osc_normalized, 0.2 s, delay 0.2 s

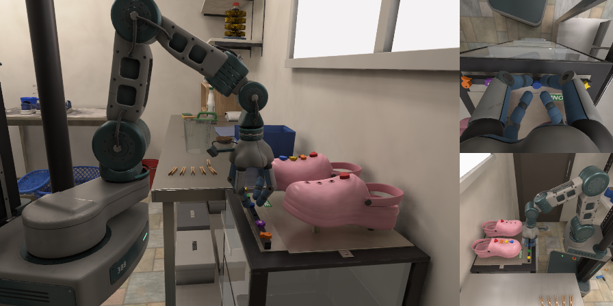R 408 238 43, 6 2 -100, 47 88 5, 28, tips 0 -23 158, 23 0 157, 0 24 158, -23 0 157. Base. Camera 425 -481 366, -10 96 -27, 99 12 3

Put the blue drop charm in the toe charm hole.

[0.001, -0.002, -0.014, 0.000, 0.000, 0.000, 0.79, 0.000, 0.019, 0.000, -0.016, 0.000, 0.000, 0.000, -0.016, 0.000, 0.016, 0.000, 0.000, 0.000, 0.000, 0.000]
